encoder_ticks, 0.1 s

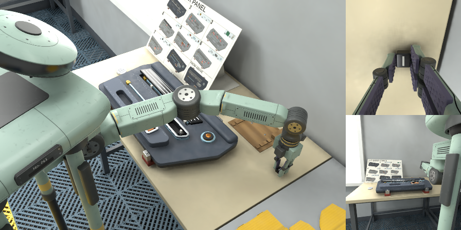R joints 26 98 97 47 79 90 -55, 675 -520 841, 0 0 -100, -29 -96 1, 21. Torso joints 620. Base. Camera -223 -718 1903, 57 45 -69, 62 -79 0
2343,3158,3154,2579,2950,3070,1418,21,620,0,0,2048

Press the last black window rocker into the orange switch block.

2341,3165,3151,2582,2947,3077,1416,11,620,0,0,2048
